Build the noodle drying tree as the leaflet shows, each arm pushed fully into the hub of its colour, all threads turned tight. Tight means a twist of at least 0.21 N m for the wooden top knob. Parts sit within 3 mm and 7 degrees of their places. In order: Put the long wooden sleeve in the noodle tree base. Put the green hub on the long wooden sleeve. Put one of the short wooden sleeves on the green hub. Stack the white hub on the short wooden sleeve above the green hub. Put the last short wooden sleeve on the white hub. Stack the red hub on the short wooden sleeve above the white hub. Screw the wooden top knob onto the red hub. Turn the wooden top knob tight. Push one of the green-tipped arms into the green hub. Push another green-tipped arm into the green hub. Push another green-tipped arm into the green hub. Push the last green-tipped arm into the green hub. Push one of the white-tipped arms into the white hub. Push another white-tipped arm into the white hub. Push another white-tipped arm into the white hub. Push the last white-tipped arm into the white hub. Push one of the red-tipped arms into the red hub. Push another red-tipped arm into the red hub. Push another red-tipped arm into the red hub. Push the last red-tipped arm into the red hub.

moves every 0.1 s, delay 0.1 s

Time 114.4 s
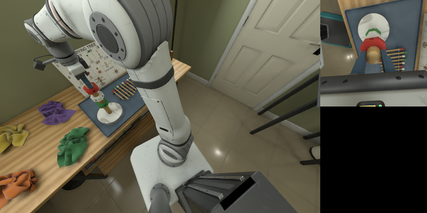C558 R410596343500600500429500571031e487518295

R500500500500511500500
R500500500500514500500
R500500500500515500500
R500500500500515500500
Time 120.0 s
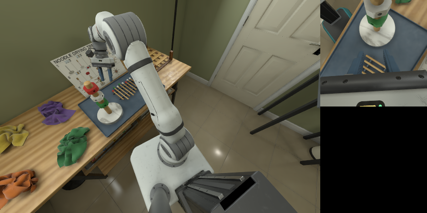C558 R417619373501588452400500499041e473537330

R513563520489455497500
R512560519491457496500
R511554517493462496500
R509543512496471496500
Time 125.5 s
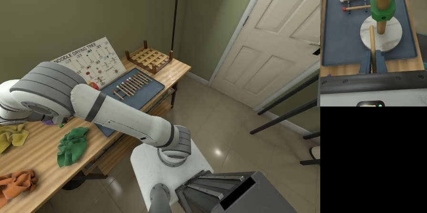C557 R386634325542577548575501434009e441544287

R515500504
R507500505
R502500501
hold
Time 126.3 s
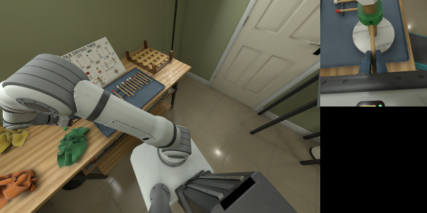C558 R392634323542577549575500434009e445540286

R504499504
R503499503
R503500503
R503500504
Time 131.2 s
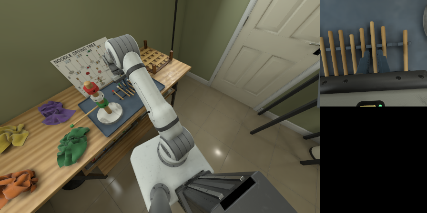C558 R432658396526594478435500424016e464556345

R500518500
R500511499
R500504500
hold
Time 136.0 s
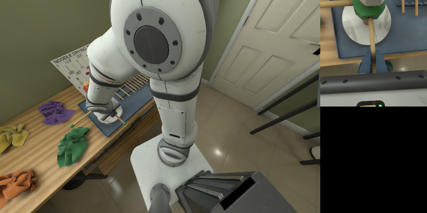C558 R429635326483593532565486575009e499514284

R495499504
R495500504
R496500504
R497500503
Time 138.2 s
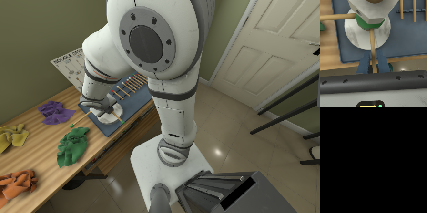C558 R426631329483593532566486574016e499514285

R527487535500533502500
R533488545500542502500
R534491551500546503500
R532494554501547502500
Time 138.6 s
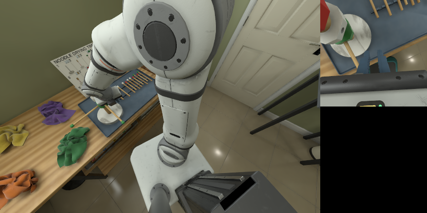C558 R436625342495593536590489541016e502513285

R528498556502548502500
R523502557503548501500
R519506558503548501500
R516510559503548500500
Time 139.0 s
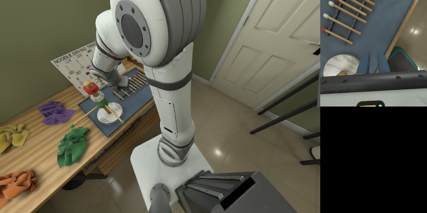C558 R447624364516593534597492476016e495515295

R513514559503548500500
R510519558504548499500
R509523557504548499500
R508527555503547499500
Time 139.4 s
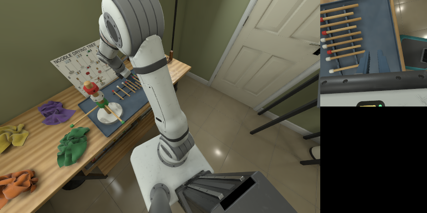C558 R453629387534592520560495420016e483525316

R508530554503547499500
R507533552503547498500
R506535549503547498500
R505534544502545498500
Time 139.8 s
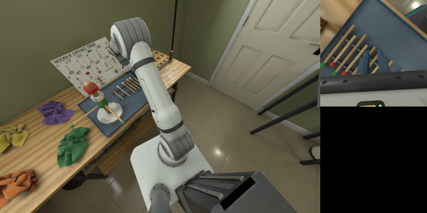C558 R456641409542591496497497400016e475545341

R504530535501540498500
R503525524501532499500
R501520513501521499500
R500514505501512500500
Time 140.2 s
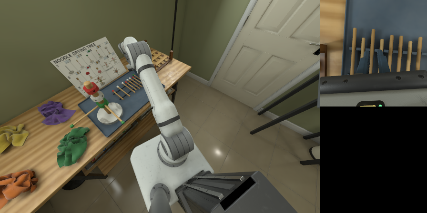C558 R458653424536590475443499418016e475569360

R499507501
hold
hold
hold
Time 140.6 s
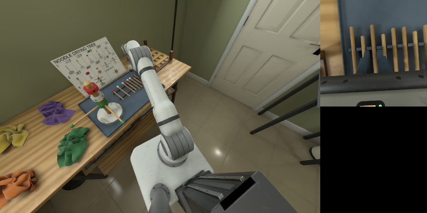C558 R458657425533590471435500424016e475574363

R500508500
R500516500
R500520500
R500518500
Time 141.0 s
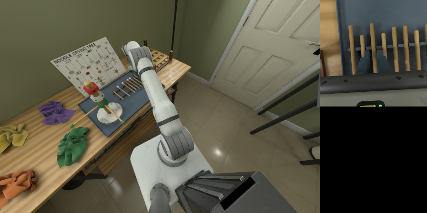C558 R458660426533590472435500424016e475575363

R500510500
R500504499
hold
hold
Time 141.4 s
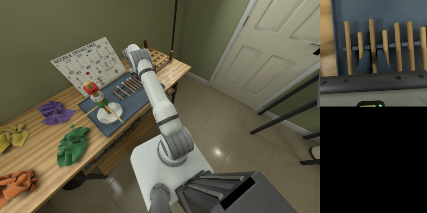C558 R458665425533590472435500424016e475578364

R500500500500500500496
hold
hold
R500499500500500500497
hold
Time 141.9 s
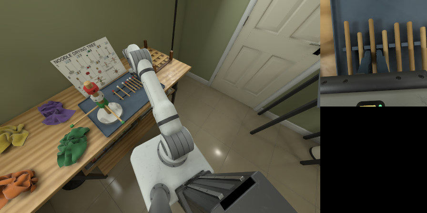C558 R458665425533590472435500424012e475578364

R500499500500500500497
hold
hold
R501498500
R500491500
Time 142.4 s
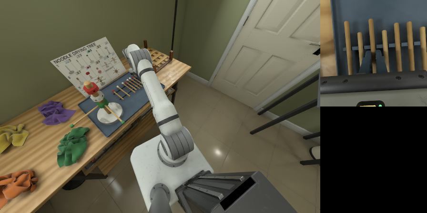C558 R458665426533590472435500424009e475578364

R498483498
R489480490
R479482481500501499500
R466483470
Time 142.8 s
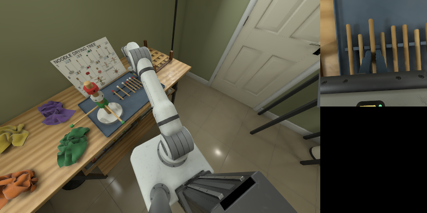C558 R456660424533590472435500424009e474574362

R456483462499502499500
R450482457499502499500
R448482457499502499500
R447482458
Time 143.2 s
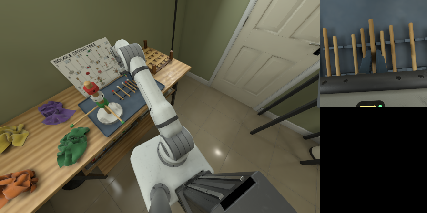C558 R440653410534589470433501426009e466567354

R448482459500500500500
R448482460500498501500
R448481460500497502500
R448482459500497502500
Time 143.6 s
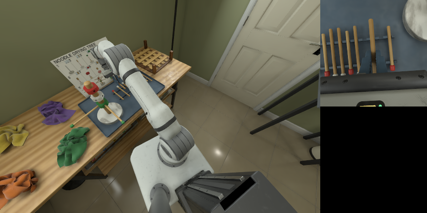C558 R418646393534589471433501425009e456564344

R450483457
R454485456500500500500
R459486458
R467488463
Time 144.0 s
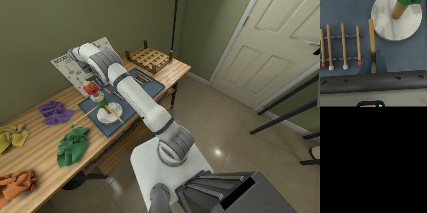C558 R398639376534590472435500424009e447563335

R476491470500501501500
R489494479
R500497486
R504499493
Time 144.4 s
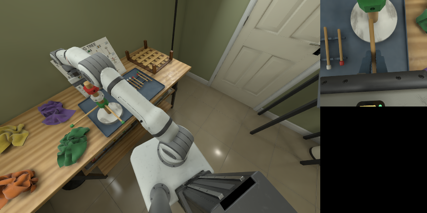C558 R387635364533590472435500424009e443563328

hold
R501500500
hold
hold
R502500499
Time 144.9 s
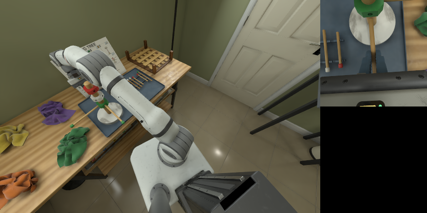C558 R388635362532590472435500424009e444560327

R504500497
R505499496
R504499496
R504499497
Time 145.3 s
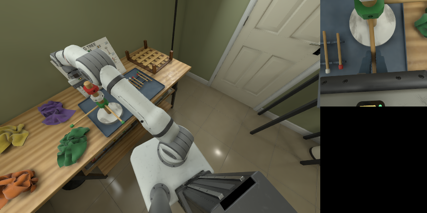C558 R390635361532590472435500424009e444559326

R504500497
R504500497
R504499497
R505499496
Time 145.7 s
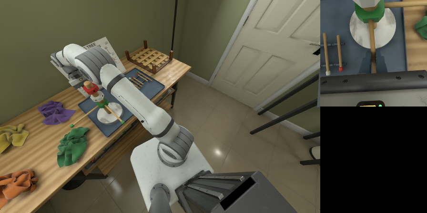C558 R391635360532590472435500424009e445556326

R505499496
R504500496
R503500497
R503500498
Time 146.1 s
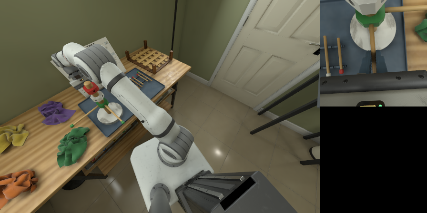C558 R393635358532590472435500424009e447554325

R503499498
hold
R501500499
hold
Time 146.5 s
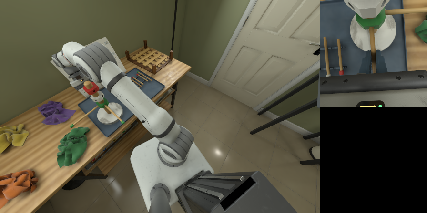C558 R394635357532590472435500424009e448553324

hold
R500499500
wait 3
R501500500500500500507
R501500499
R501500499
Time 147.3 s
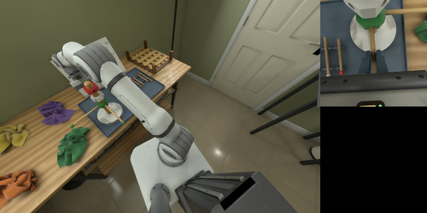C558 R394635357532590472435500424015e447553324

hold
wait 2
R500497500
R500490500
R502483501
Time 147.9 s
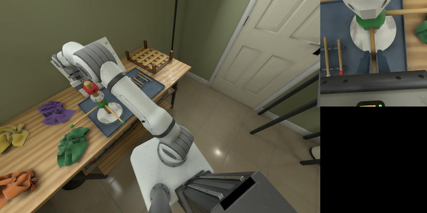C558 R394634357532590472435500424016e448553324

R507484508
R514489519500500499500
R524495534500499498500
R533498545501499497500
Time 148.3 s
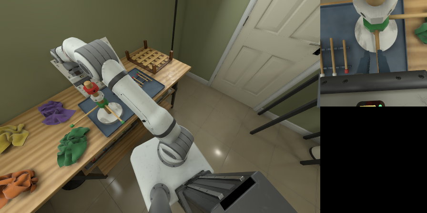C558 R397629361533590472435500424016e450551325

R539500552501499497500
R541503553501499497500
R542507553501500497500
R544509551501500497500
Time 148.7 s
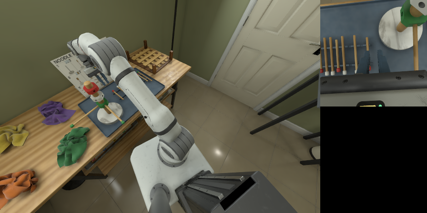C558 R411629380537589473436503424016e455554334

R546512549502501497500
R546517546502502497500
R546521544502502496500
R547524543501501496500
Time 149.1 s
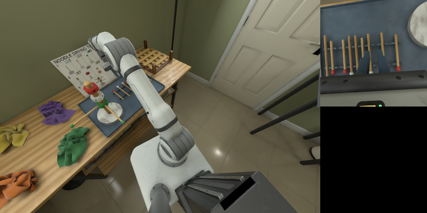C558 R430634400540588474434507425016e462559345

R546525542501500497500
R546525542501500497500
R544525542501500497500
R541524541500499497500
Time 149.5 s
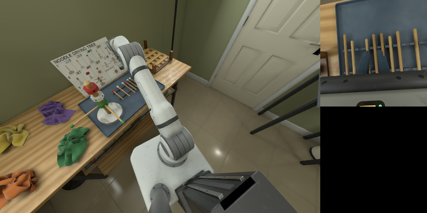C558 R449644418543586474434511426016e469568356

R535522535500499497500
R528519527
R517516517501499498500
R509514509
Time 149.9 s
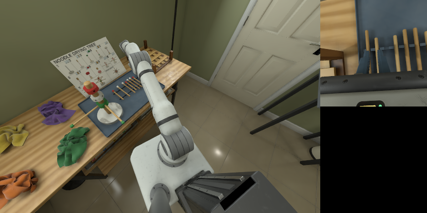C558 R464653432547585474435513425016e474582365

R503509503
hold
hold
hold
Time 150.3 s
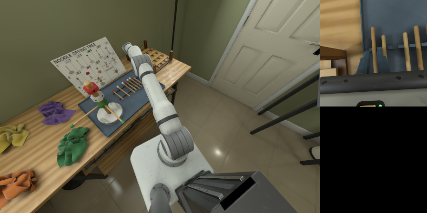C558 R466657435548584475436514425016e475586367

hold
R500501500
R500508501
R501516501
R502520502
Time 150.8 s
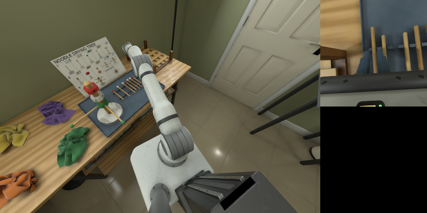C558 R466658435548584475436514425016e475586367

R502517502
R501510501
hold
hold
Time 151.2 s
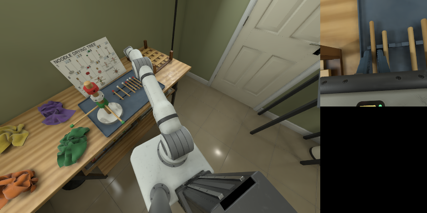C558 R467665436548584475436514425016e475591368

hold
R500500500500500500496
hold
hold
R500499500500500500497
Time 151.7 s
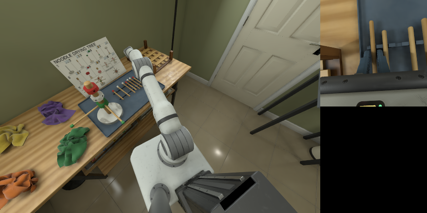C558 R467665436548584475436514425012e475591368

hold
R500500500500500500497
hold
hold
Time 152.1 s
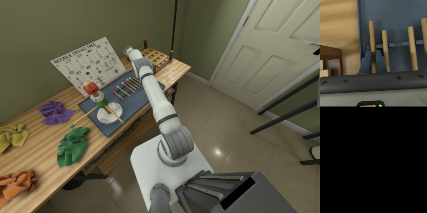C558 R467665436548584475436514425009e475591368

R500494499
R499485497500501500500
R495477489499506501500
R490475475498513501500
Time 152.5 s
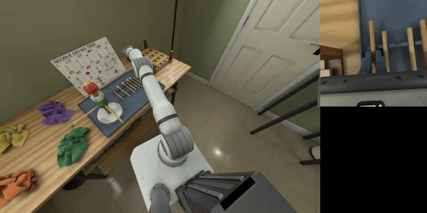C558 R467662435548584475435514425009e475589368

R485475460498522501500
R479474446498530502500
R474474439498535503500
R470475436498538504500
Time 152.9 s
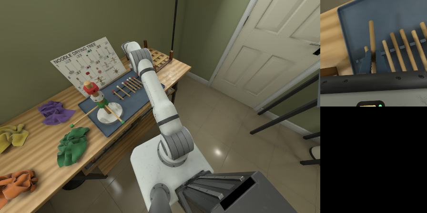C558 R461652421537584461417511446009e476575363

R467478436499540505500
R466479437500542505500
R465480439501543504500
R465480441500544504497
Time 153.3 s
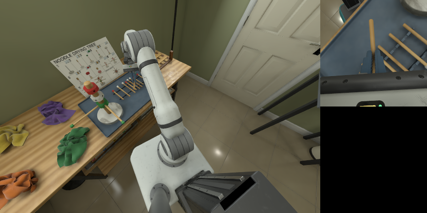C558 R448643395506585448400505497005e480552350

R466481445500541504500
R470483451500537503497
R475487461500529502500
R481492471500519502500
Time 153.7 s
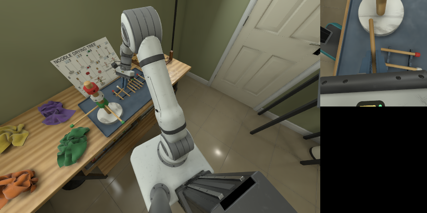C558 R434636373474585455414500551009e485533332

R487497483500509501506
R494499493
R498500499500501500500
hold
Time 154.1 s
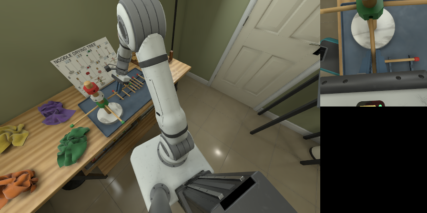C558 R428634364465585461424499565009e487528325

hold
hold
R500500499502500498500
R500500498503500497500
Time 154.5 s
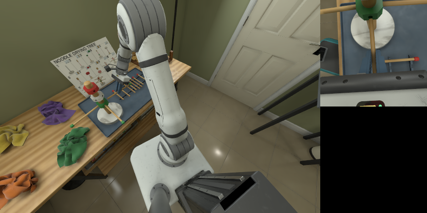C558 R428634365465585461425499566009e487528324

R498499496
R497500496
R497500497
R497500497
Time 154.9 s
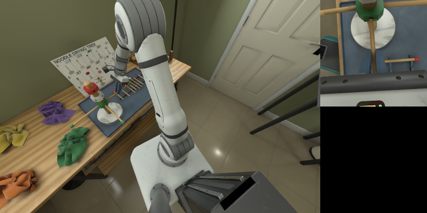C558 R427634363467587463425499566009e486527323

R497499496
R496500495
R496500495
R496500496
